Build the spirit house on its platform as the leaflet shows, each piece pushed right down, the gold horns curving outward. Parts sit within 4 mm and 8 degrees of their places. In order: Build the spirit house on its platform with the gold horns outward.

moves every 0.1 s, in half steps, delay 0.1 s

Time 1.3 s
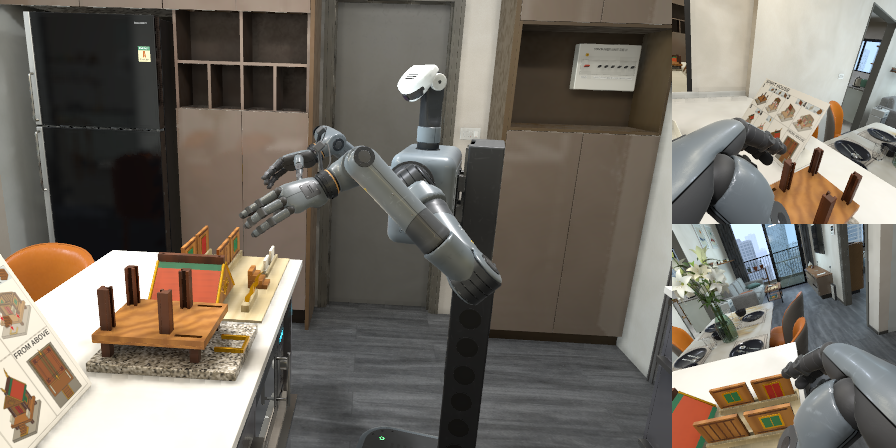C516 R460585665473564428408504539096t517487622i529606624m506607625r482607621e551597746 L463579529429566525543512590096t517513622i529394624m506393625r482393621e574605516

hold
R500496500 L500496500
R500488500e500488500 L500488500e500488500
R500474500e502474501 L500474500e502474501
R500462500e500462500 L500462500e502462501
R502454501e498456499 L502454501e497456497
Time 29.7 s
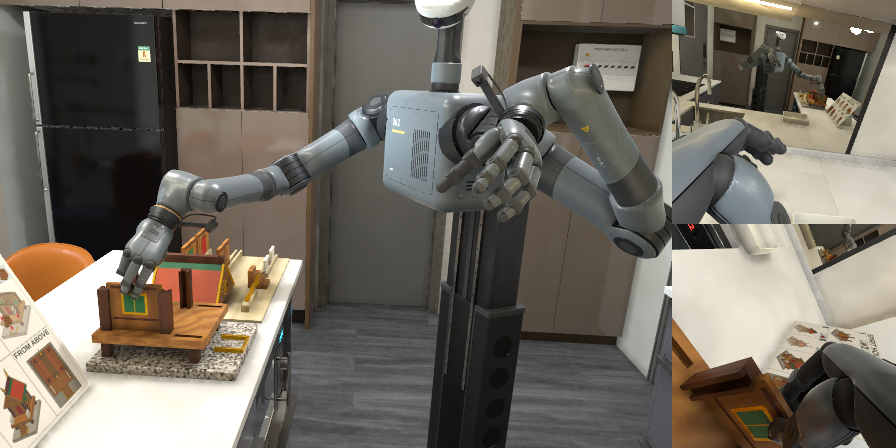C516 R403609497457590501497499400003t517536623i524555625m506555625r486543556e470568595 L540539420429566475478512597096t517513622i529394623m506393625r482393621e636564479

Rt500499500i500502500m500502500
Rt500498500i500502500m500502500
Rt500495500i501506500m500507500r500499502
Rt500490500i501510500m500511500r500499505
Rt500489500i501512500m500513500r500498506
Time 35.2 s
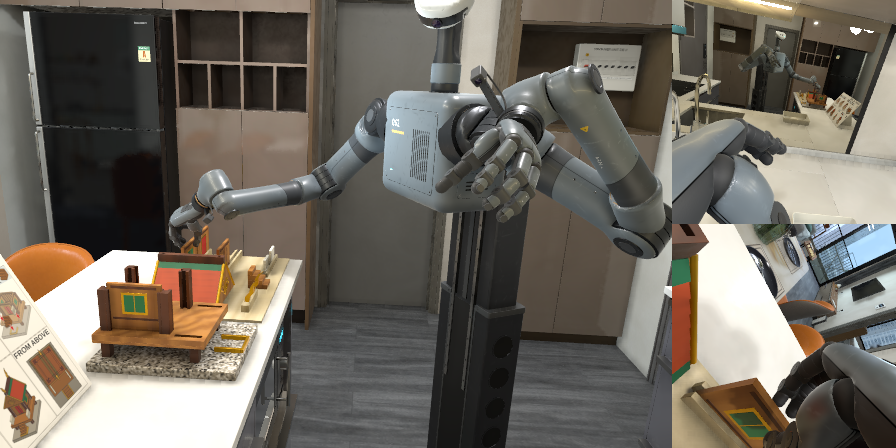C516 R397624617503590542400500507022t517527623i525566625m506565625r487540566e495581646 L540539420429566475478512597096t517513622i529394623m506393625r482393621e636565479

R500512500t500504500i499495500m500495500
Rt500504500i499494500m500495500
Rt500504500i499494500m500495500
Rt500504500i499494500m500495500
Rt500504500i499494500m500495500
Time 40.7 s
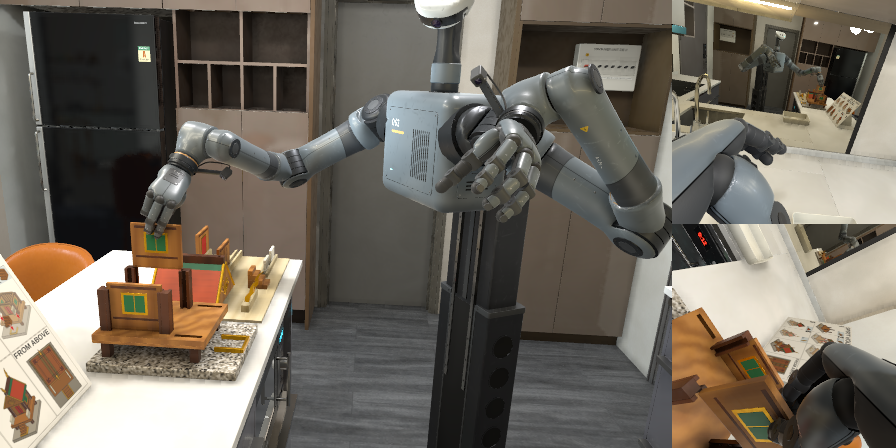C516 R405587527457590502497501400002t517536623i524554625m506554624r486543556e471568621 L540539420429566475478512597096t517513622i529394623m506393625r482393621e636565479

R500510500
R500508500
hold
hold
hold
R500518500
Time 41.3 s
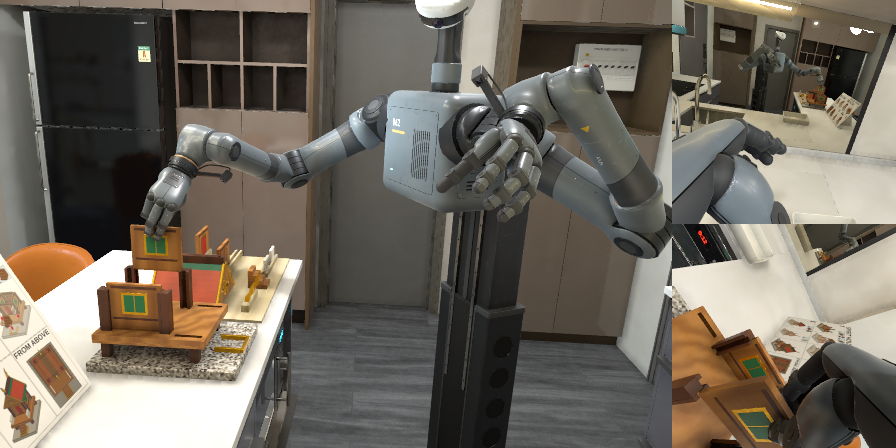C516 R405589527457590502497501400002t517536623i524554625m506554624r486543556e471568621 L540539420429566475478512597096t517513622i529394623m506393625r482393621e636565479

R500530500
R499544502
R499556502
R498564501
R496564501
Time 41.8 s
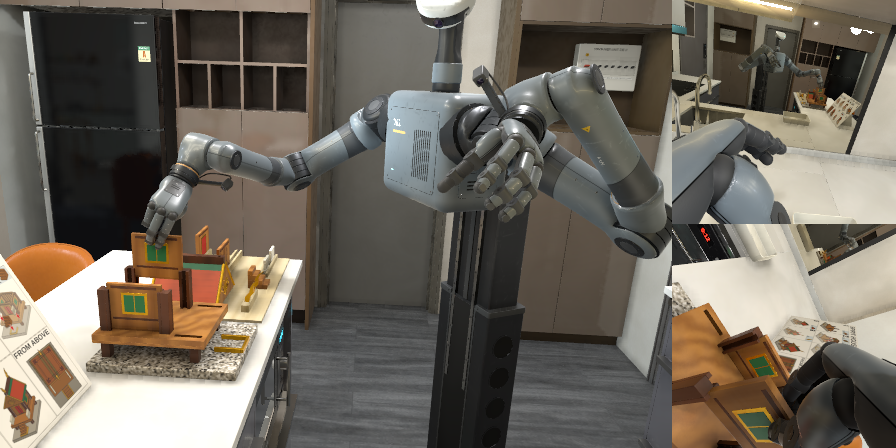C516 R406594527456590502497501400002t516536623i524554625m506554624r486543556e473570621 L541539420429566475478512597096t517513622i529394623m506393625r482393621e636565479

R498564501
R499560502
R499552502i498480490
R498546501
R498540501
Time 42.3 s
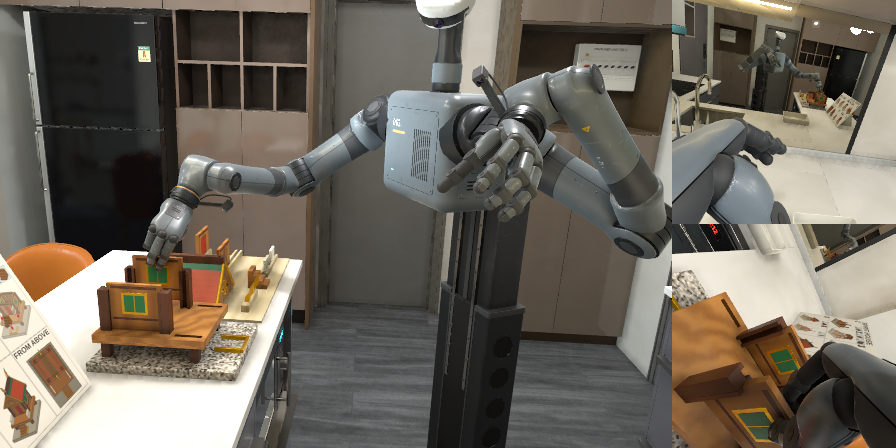C516 R406606527457590502497501400002t516536623i524554625m506554624r486543556e475574621 L540539420429566475478512597096t517513622i529394623m506393625r482393621e636565479

R499534502
R498524501
hold
R498518501
R498512501
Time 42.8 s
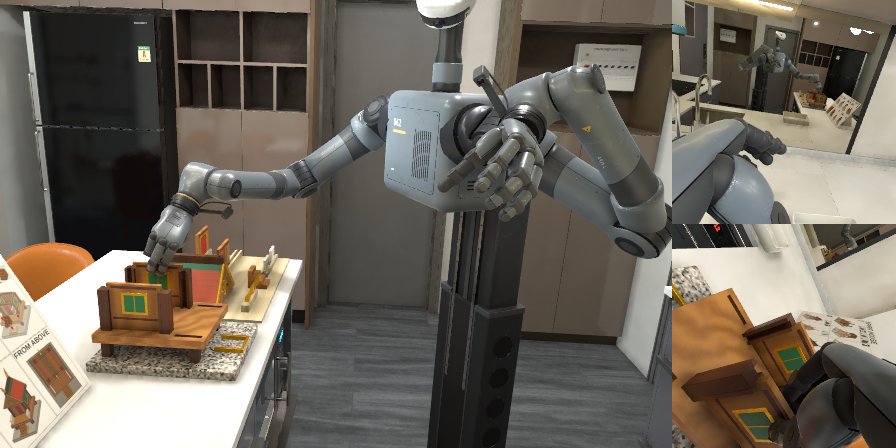C516 R406610527456590501497500400002t516536623i524554625m506554624r486543556e476575621 L541539420429565475478512597096t517513622i529394623m506393625r482393621e636564479

R498506501
R499500502
hold
hold
hold
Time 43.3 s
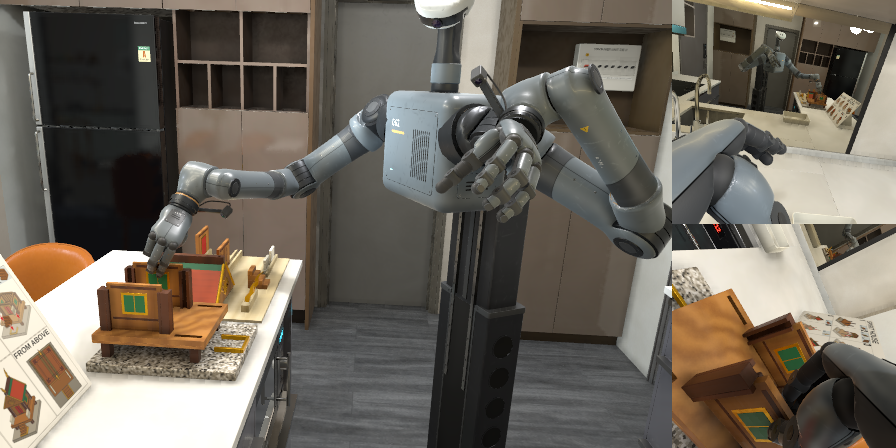C516 R405609527457590502497501400002t517536623i524554625m506554624r486543556e476575621 L540539420429566475478512597096t517513622i529394623m506393625r482393621e636565479

Rt503518494i499489496m500492496
Rt500499500i500499500m500499500
Ri500501500m500501500
Rt500499500i500501500m500501500
Rt500499499i500502499m500502499
Rt500498499i500502499m500503499
Rt500492500i501512500m500510500r500499504
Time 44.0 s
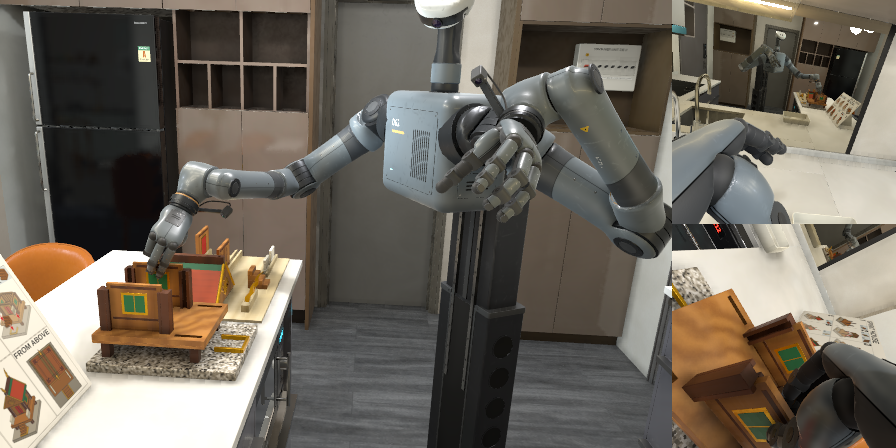C516 R405610527457590502497501400007t516533623i524557625m506556624r486543556e476575621 L540539420429566475478512597096t517513622i529394623m506393625r482393621e636565479

Rt500488501i501515500m500515501r500497506
Rr500498507
Rt500495500r500499506
Rr500500504
Rr500500503
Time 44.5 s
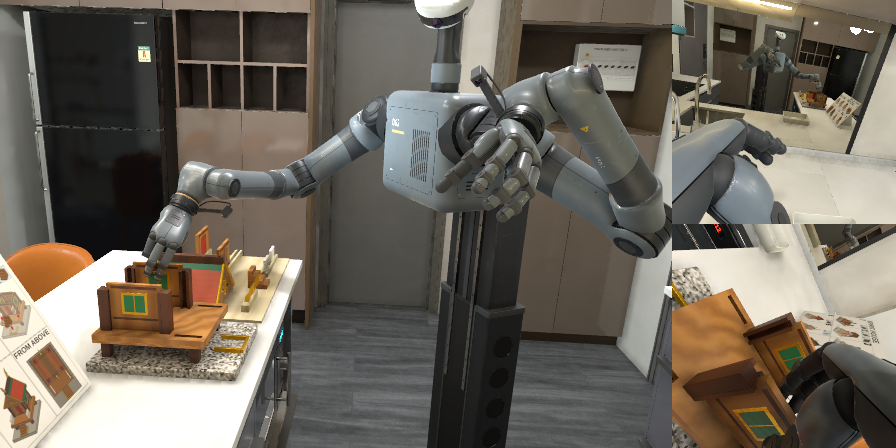C516 R405610527457590502497501400034t516522623i526572625m506571625r487540564e476575621 L540539420429566475478512597096t517513622i529394623m506393625r482393621e636564479

hold
hold
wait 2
R500496500
R500488500
R499472504498502499500
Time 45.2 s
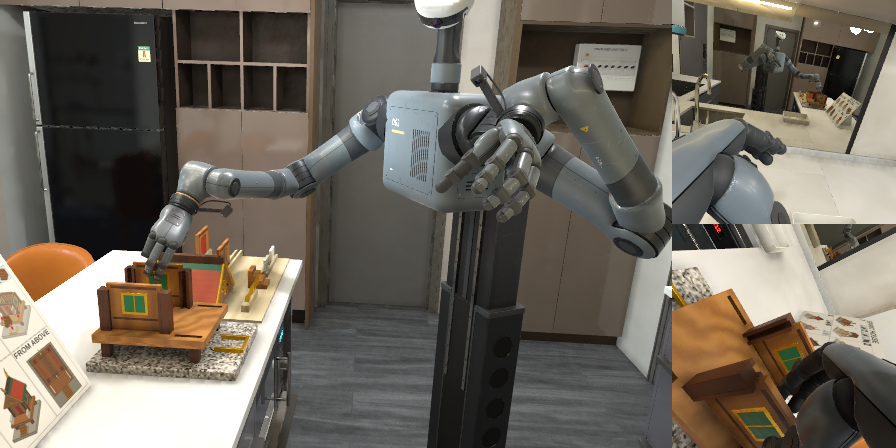C516 R405609527457590502497501400034t516521623i526572625m506572625r487540567e476575621 L540539420429566475478512597096t517513622i529394623m506393625r482393621e636565479

R502458509498504499500
R504452522495510496500
R506458542490520491500
R510476557487526488500
R511496562487530488500
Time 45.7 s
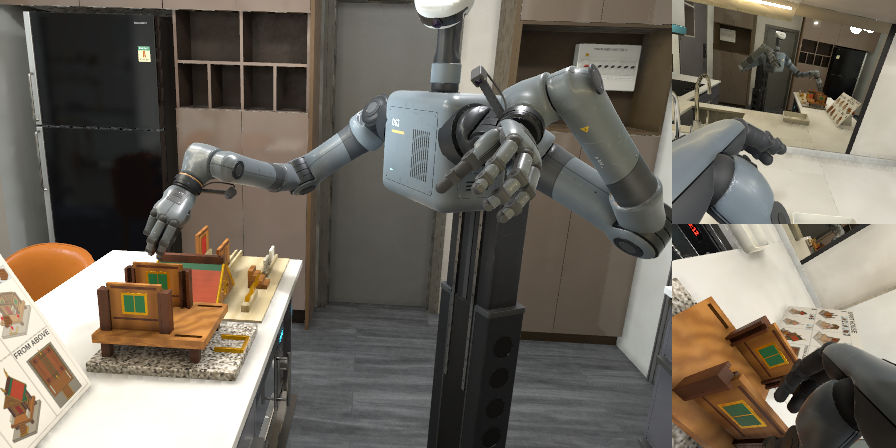C516 R407599533462592501486496401034t516521623i526572625m506572625r487540567e476574626 L540539420429566475478512597096t517513622i529394623m506393625r482393621e636565479

R510508564487530488500
R508512563485530487500
R509514561485530487500
R511516562488530486500
R510516564488530486500
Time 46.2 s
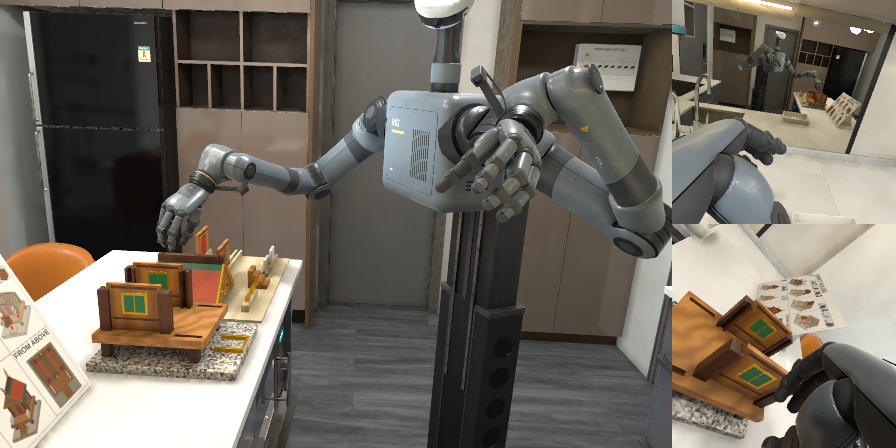C516 R410601550473596497458486410034t516521623i526572625m506572625r487540567e487579638 L540539420429566475478512597096t517513622i529394623m506393625r482393621e636565479

R510514564487530488500
R510516564487530488500
R508516563487530488500
R511516562485530487500
R511514562485528487500
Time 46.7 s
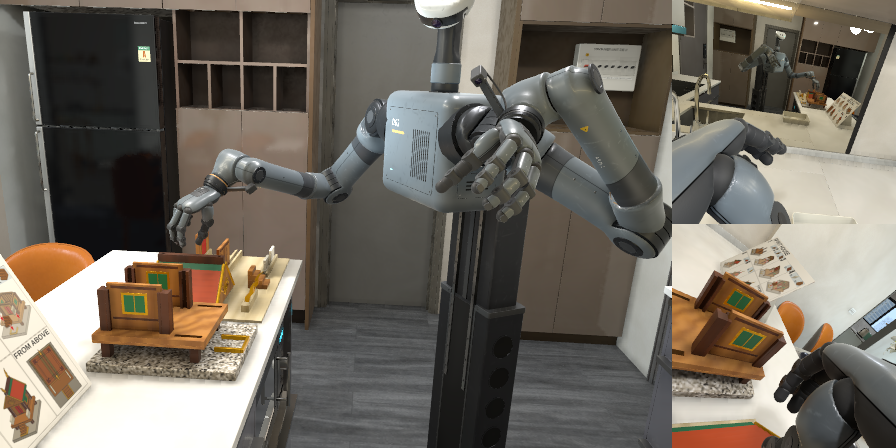C516 R413605568483598491432482429034t516521623i526572625m506572625r487540567e500584646 L540539420429566475478512597096t517513622i529394623m506393625r482393621e636565479

R510514564487528488500
R510514564487530488500
R510516564487530488500
R510516564488530486500
R510516564488530486500
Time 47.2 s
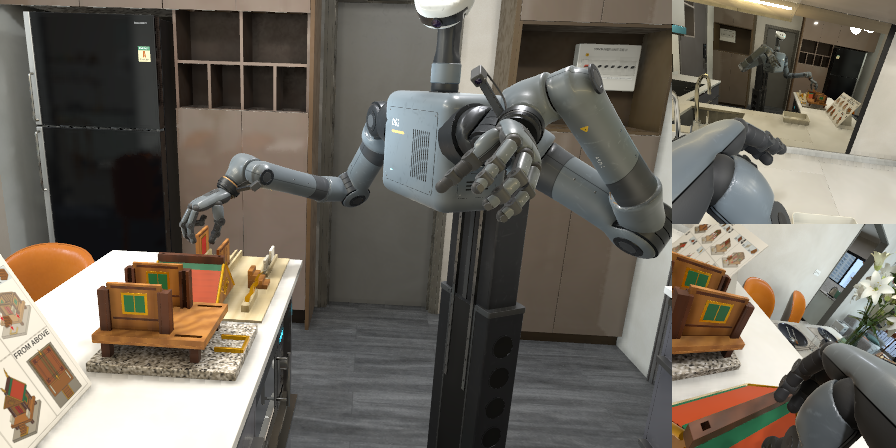C516 R416609585491598481414483453034t516521623i526572625m506572625r487540567e514587651 L540539420429566475478512597096t517513622i529394623m506393625r482393621e636565479

R510516564485530487500
R510516564485530487500
R513514562487530488500
R513516562487530488500
R510516564487530488500
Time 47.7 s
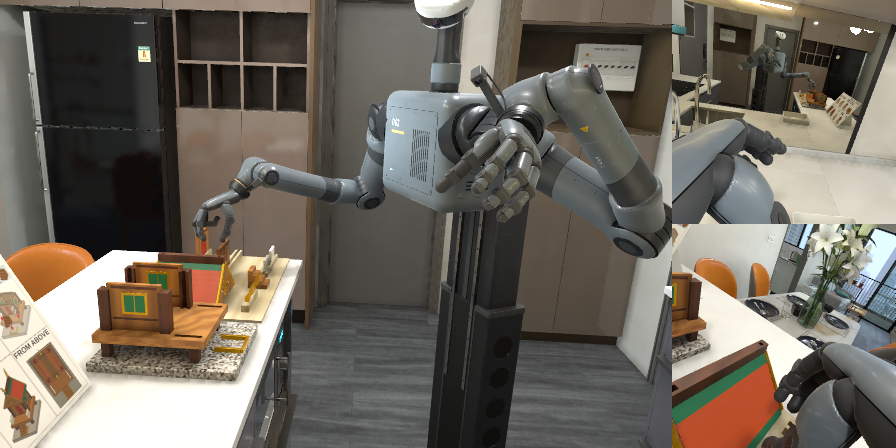C516 R419613602496595470402490481034t516521623i526572625m506572625r487540567e526589653 L540539420429566475478512597096t517513622i529394623m506393625r482393621e636565479

R511516560487528488500
R509514553489524488500
R506510542492518491500
R504506528495514494500
R504504516497508497500
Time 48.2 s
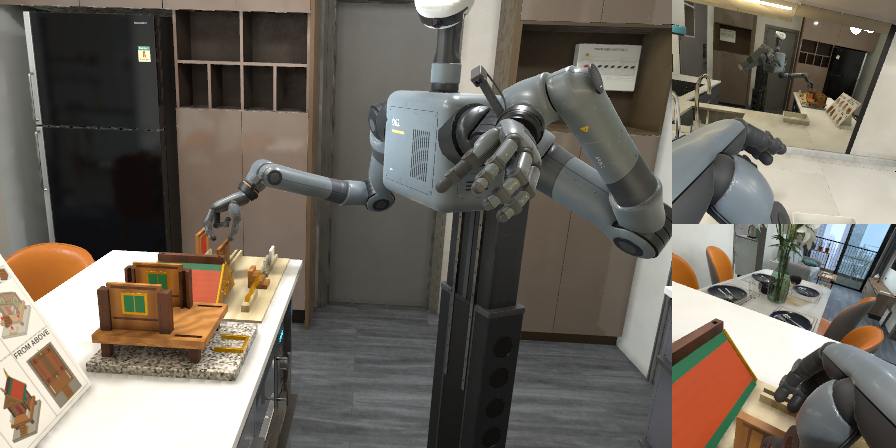C516 R422616615497592460400499504034t516521623i526572625m506572625r487540567e534590652 L540539420429566475478512597096t517513622i529394623m506393625r482393621e636565479

hold
hold
hold
R500508500t500504500i500496500m500494499
R500518500
R500528500t500504500i500496500m500495500
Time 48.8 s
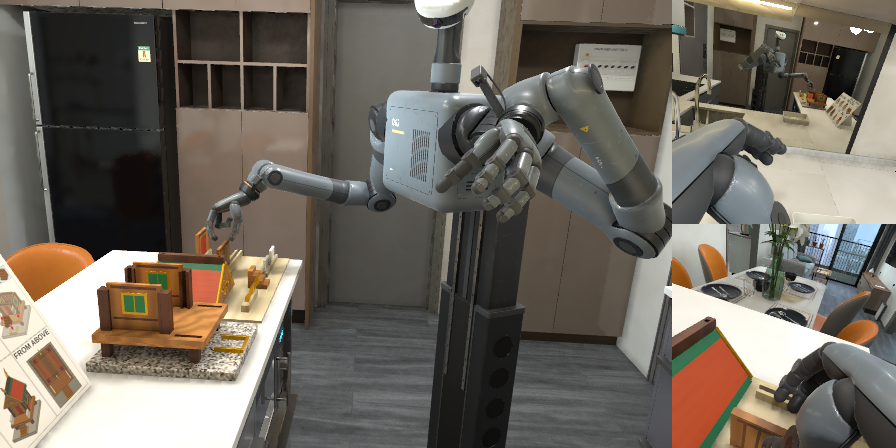C516 R422617616497591459400500506032t516522623i526571625m506571625r487540567e535590652 L540539420429566475478512597096t517513622i529394623m506393625r482393621e636565479

R501534502t500503500i500496500m500496500
R501530502t500503500i500496500m500496500
R502522501501502498500t500503500i500495500m500495500
R500510500t500503500i500495500m500495500
R500504500500500500500t500503500i500495500m500495500
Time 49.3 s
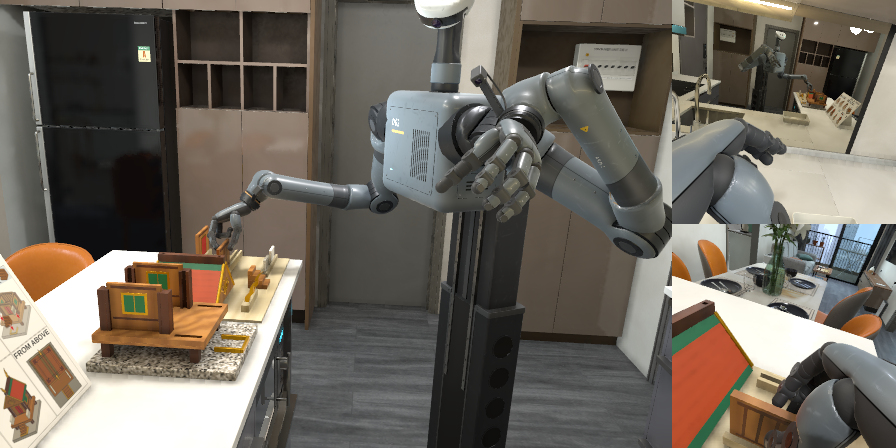C516 R422625617497591459400500507019t516528623i525564625m506562624r487540567e536591650 L540539420429566475478512597096t517513622i529394623m506393625r482393621e636565479

R500500500t500503500i500495500m500495500
Rt500504500i500495500m500495500
Rt500504500i500495500m500495500
Rt500504500i500495500m500499500
Rt500504501i500495500
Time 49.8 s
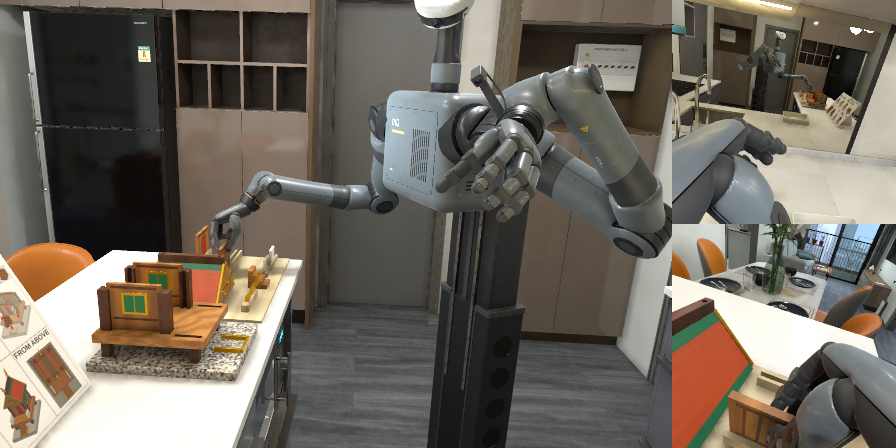C516 R422625617497591459400500507007t517533623i524557625m506556625r487540567e536591650 L540539420429566475478512597096t517513622i529394623m506393625r482393621e636565479

Rt501511497i500495498m500493497r500500499
Rt503524490i499489494m500486493r500500497
Rt505533483i499483491m500482490
Rr500500497
Rt505533484i499482492m500481490r500500497
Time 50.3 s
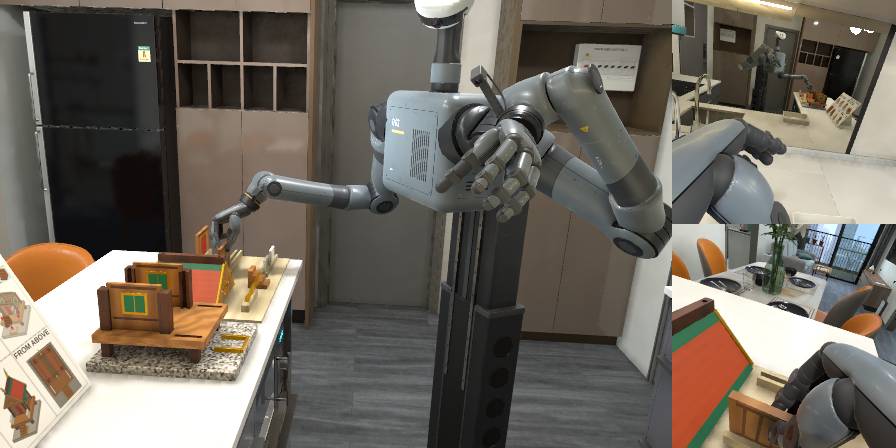C516 R422625617497591460400500507002t516536623i524554624m506554625r487540564e536591650 L540539420429566475478512597096t517513622i529394623m506393625r482393621e636565479

R500498500r500500497
R500488500r500500497
R500472500
R501454498r500501497
R502438494
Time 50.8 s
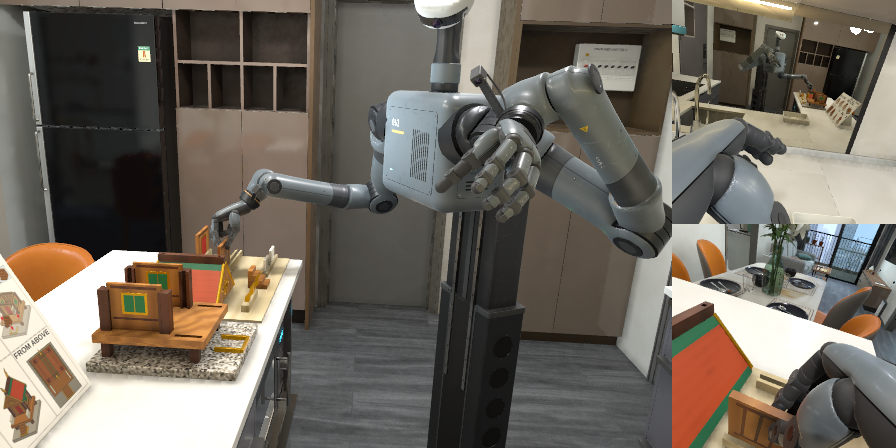C516 R422623617497591459400500507002t516535623i524553624m506554625r487540560e536591651 L540539420429566475478512597096t517513622i529394623m506393625r482393621e636565479

R496422484
R492410472r500501499
R485416452
R478426435
R472444419
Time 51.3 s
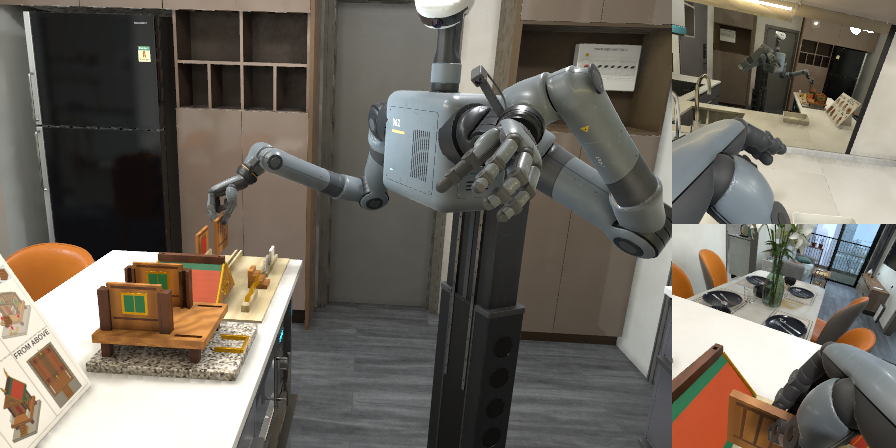C516 R421602611497591460400500507002t516535623i524554624m506553625r487542557e528589653 L540539420429566475478512597096t517513622i529394623m506393625r482393621e636565479

R469458409
R469470403
R469474401
R469476403499498498500
R469476403
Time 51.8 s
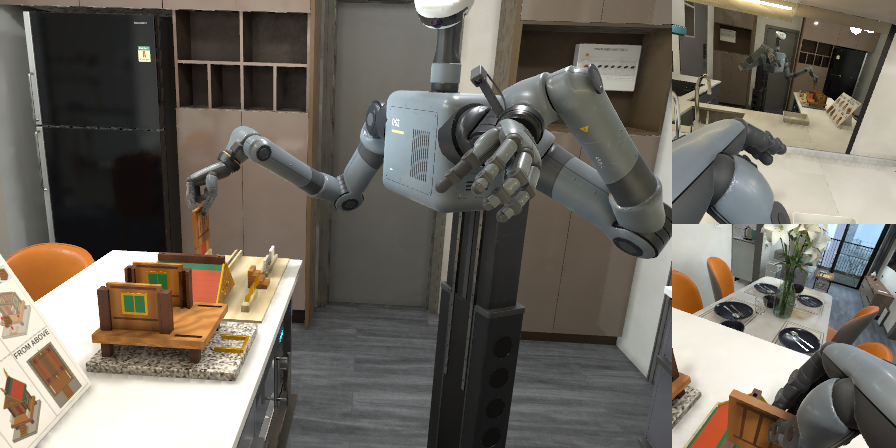C516 R412591586498592460400500507002t516535623i524554624m506553625r487542557e508589645 L540539420429566475477512597096t517513622i529394623m506393625r482393621e636565479

R469476403
R469476403
R471478403
R471476401
R469476401
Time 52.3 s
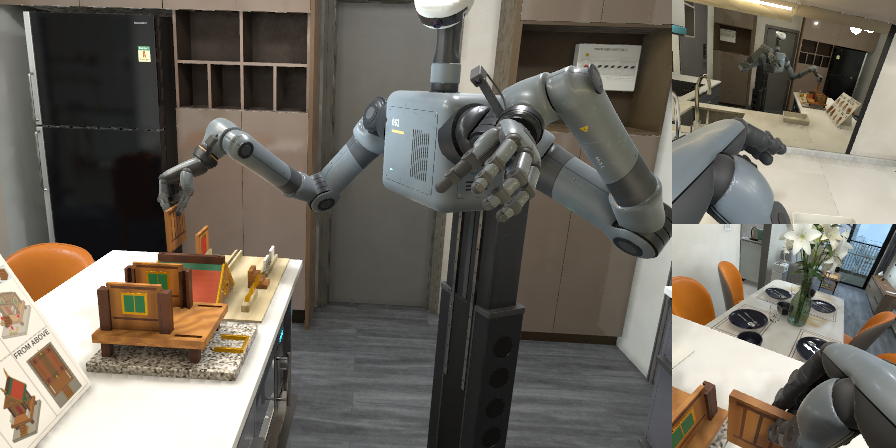C516 R404585559499591460400502506002t516535623i524554624m506553625r487542557e489586629 L540539420429566475478512597096t517513622i529394623m506393625r482393621e636564479

R469476403498500499500
R468478405
R469478403
R471480403500500500500
R472488406
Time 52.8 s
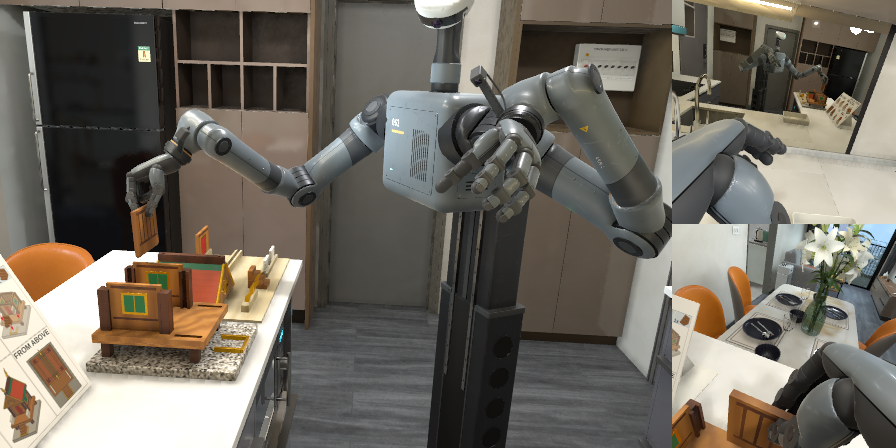C516 R395578532500591459400502506002t516535623i524554624m506553625r487542557e476577608 L540539420429566475478512597096t517513622i529394623m506393625r482393621e636565479

R477514424
R483538447
R490544472
R496534493
R499518502
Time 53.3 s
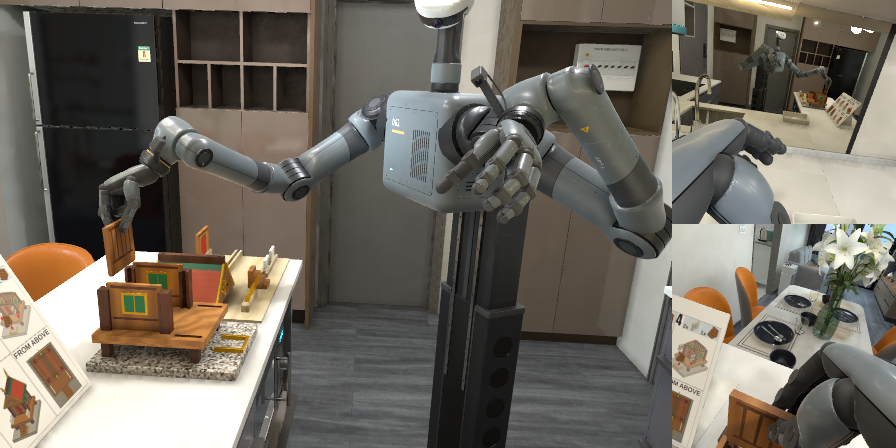C516 R389583514500592460400503506002t516535623i524554624m506553625r487542557e473571595 L540539420429566475477512597096t517513622i529394623m506393625r482393621e636565479

R501506504
Rt506533483r500501499
R500500500
hold
R498500499501500502500
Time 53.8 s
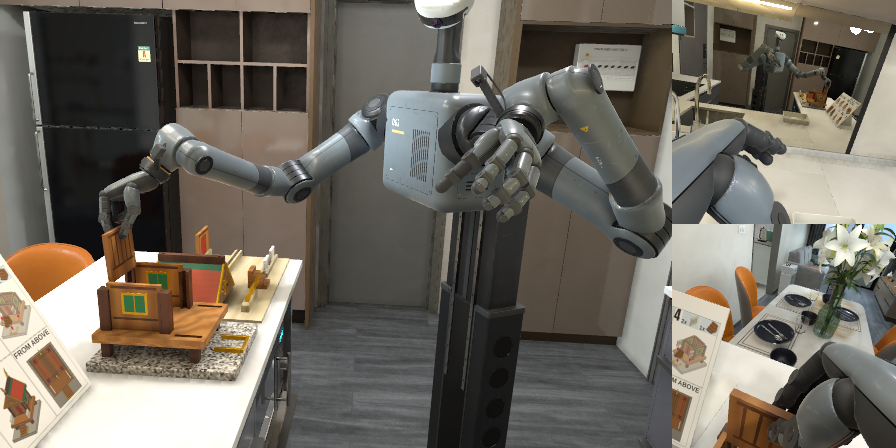C516 R389585514500591459400502506002t517536623i524554625m506553625r486543556e473572595 L540539420429566475478512597096t517513622i529394623m506393625r482393621e636565479

R496500501503500505500
R494500500503500505500
R494500498503500505500
R499504498e496498505
R500508500
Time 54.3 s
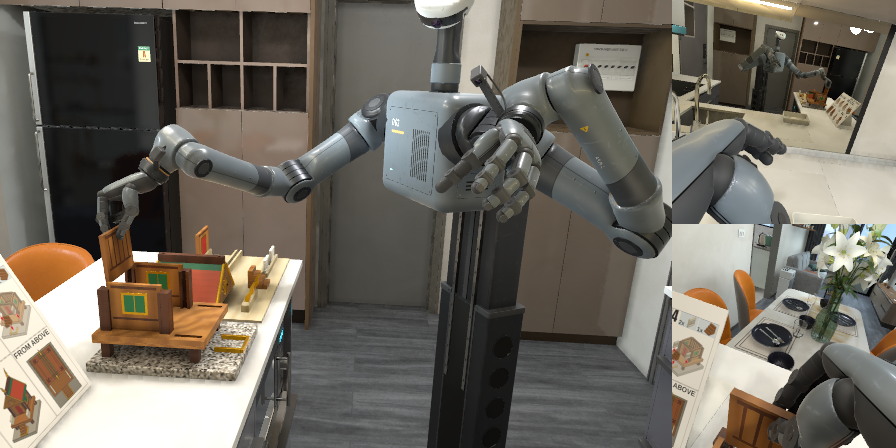C516 R388586514496592461400499506002t517536623i524554625m506553625r486543556e473571595 L540539420429566475478512597096t517513622i529394623m506393625r482393621e636565479

R499510502
R502512501
R502510501
R501512502
R499512502500502500500
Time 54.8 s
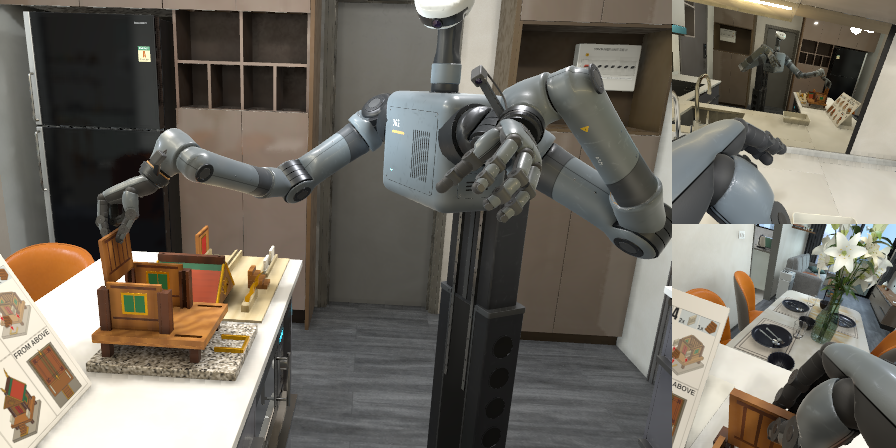C516 R388587514496592461400498506001t517536623i524554625m506553625r486543556e473572595 L540539420429566475478512597096t517513622i529394623m506393625r482393621e636565479

hold
hold
hold
R499504502
R499498502
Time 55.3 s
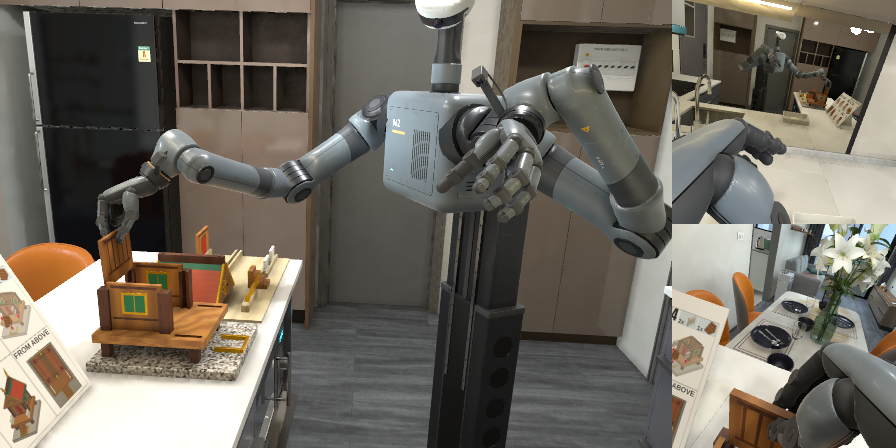C516 R388587514495592461400497507001t517536623i524554625m506553625r486543556e473572595 L540539420429566475478512597096t517513622i529394623m506393625r482393621e636565479

R499490504
R501484504
R501484502
Rt504532484m500482489
hold
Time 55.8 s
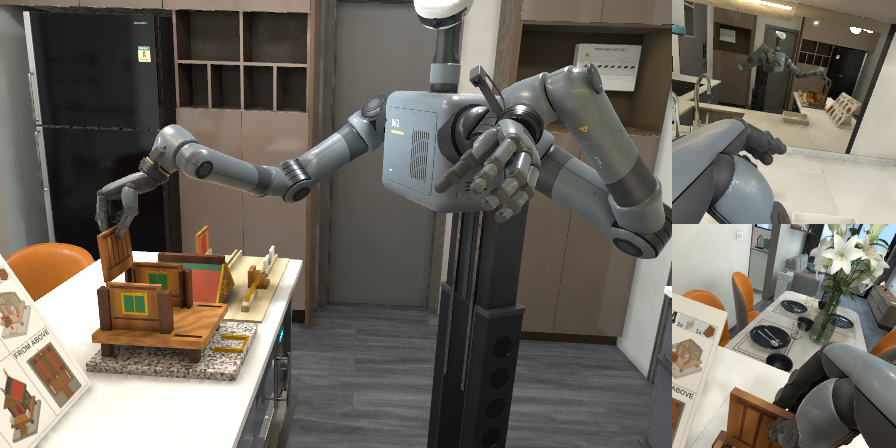C516 R388585514495592461400498507001t517536623i524554625m506553625r486543556e473571595 L540539420429566475478512597096t517513622i529394623m506393625r482393621e636565479

hold
hold
hold
hold
hold
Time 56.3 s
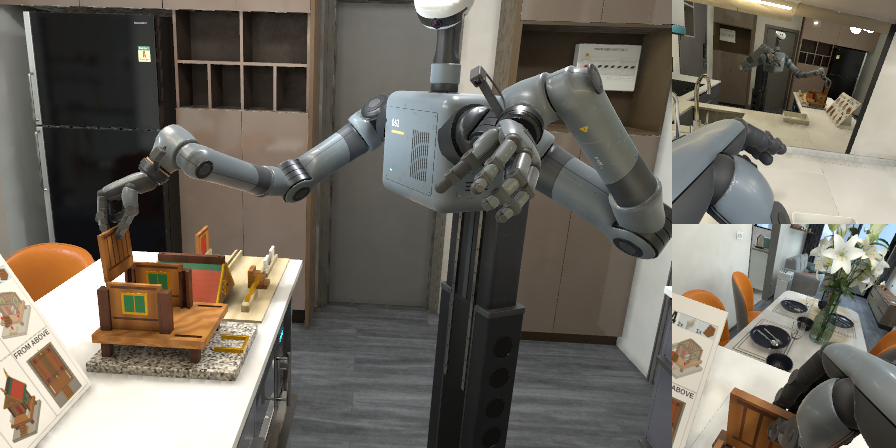C516 R388585514495592461400498507001t517536623i524554625m506553625r486543556e473571595 L540539420429566475478512597096t517513622i529394623m506393625r482393621e636565479

R500500500
hold
hold
hold
R502500501501498504500
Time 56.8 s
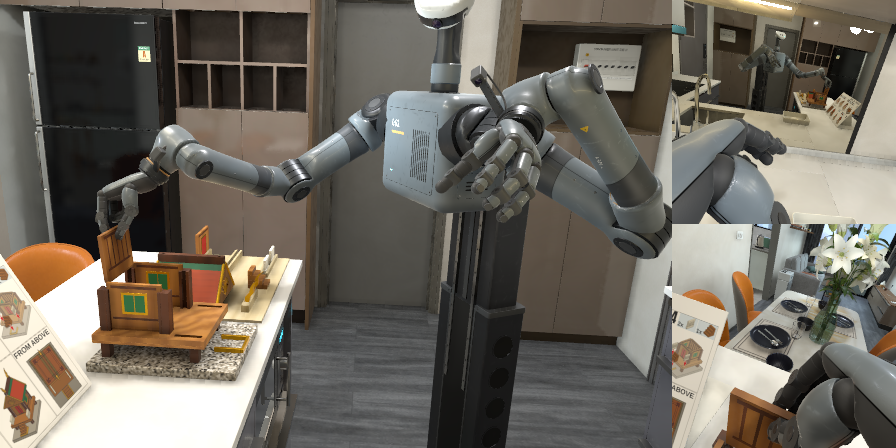C516 R388585514495592461400498507001t517536623i524554625m506553625r486543556e473571595 L540539420429566475478512597096t517513622i529394623m506393625r482393621e636565479

R504500501500496506500
R503500503500494508500
R502500501500494508500
R502504501
R499508502499500502500
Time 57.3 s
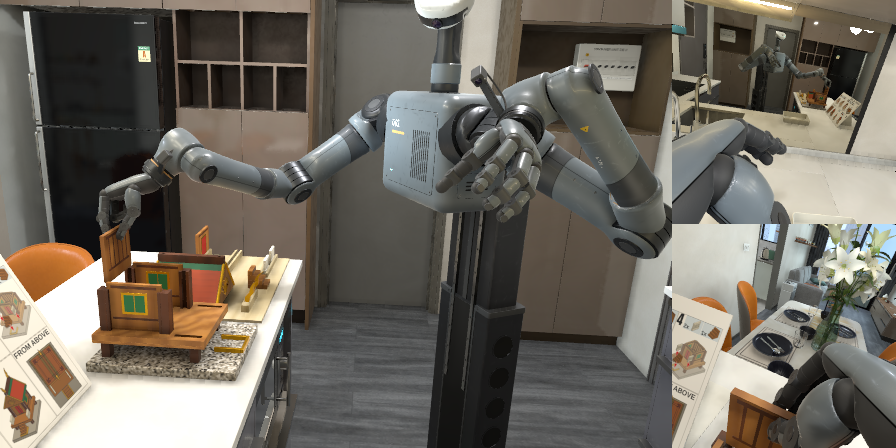C516 R388586514491592461400492503001t517536623i524554625m506553625r486543556e474573597 L540539420429566475478512597096t517513622i529394623m506393625r482393621e636565479

R499510502
R500512500
R500510500
R500508500
hold
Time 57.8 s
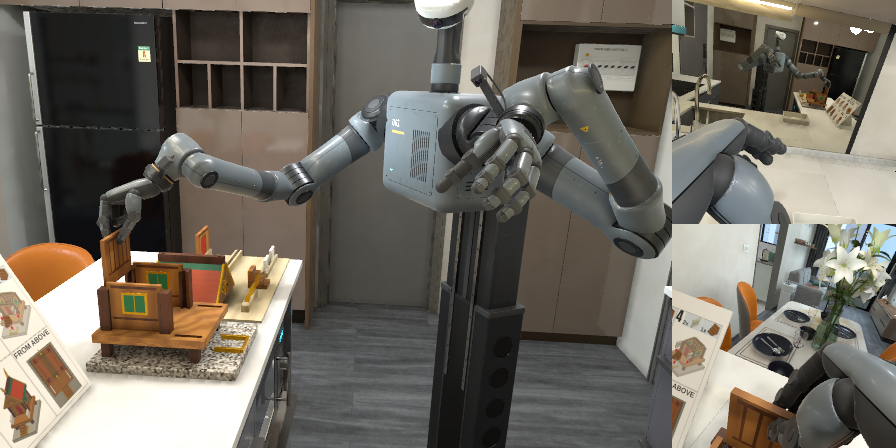C516 R388588514491591461400491503001t517536623i524554625m506553625r486543556e474574598 L540539420429566475478512597096t517513622i529394623m506393625r482393621e636565479

hold
hold
R498518501
R499530502
R499546502
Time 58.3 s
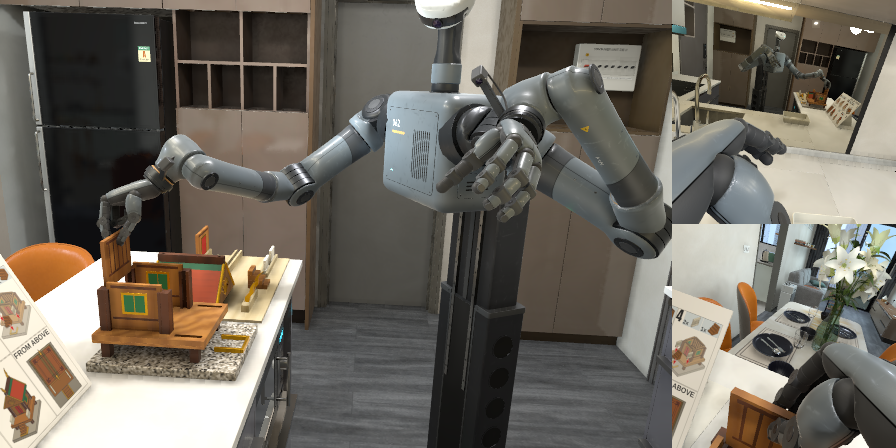C516 R388589514490591460400491503001t517536623i524554625m506553625r486543556e475574598 L540539420429566475478512597096t517513622i529394623m506393625r482393621e636565479

R500560500
R498566499
R498566501
R499566502
R499564502
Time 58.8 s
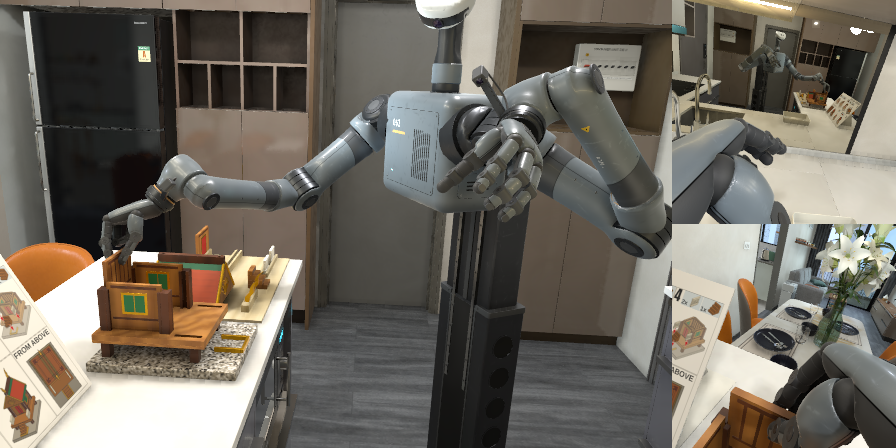C516 R388600514490591460400491503001t517536623i524554625m506553625r486543556e477578598 L540539420429566475478512597096t517513622i529394623m506393625r482393621e636565479

R499554502501500498500
R499546502
R499542502
R499538502
hold
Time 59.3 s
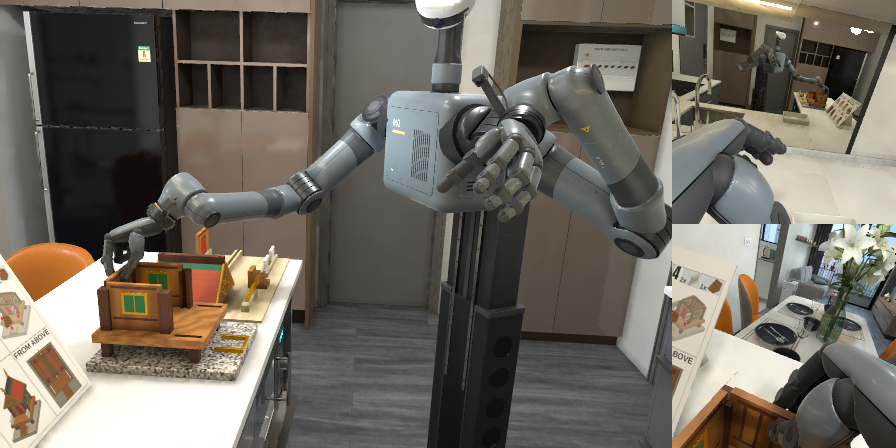C516 R388609514490591460400490503001t517536623i524554625m506553625r486543556e479580598 L540539420429566475478512597096t517513622i529394623m506393625r482393621e636565479

hold
R498520501t503531485e497498503
R498514501
R498508501
R499504502
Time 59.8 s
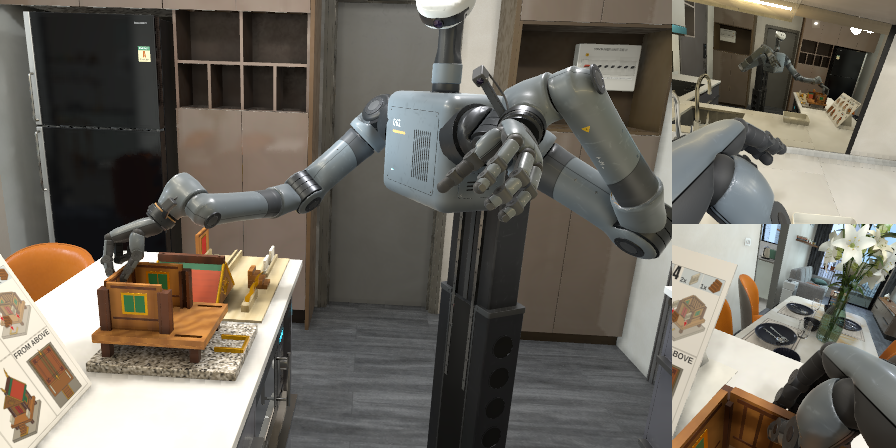C516 R388609514491591460400491503001t517536623i524554625m506553625r486543556e479579598 L540539420429566475478512597096t517513622i529394623m506393625r482393621e636565479

R499504502
hold
R499504502
hold
Rt502524491i499486494m500486493
Rt501509498i500495499m500495498
Rt500499500i500501500m500501500
Ri500501500
Rt500499499i500502499m500502499
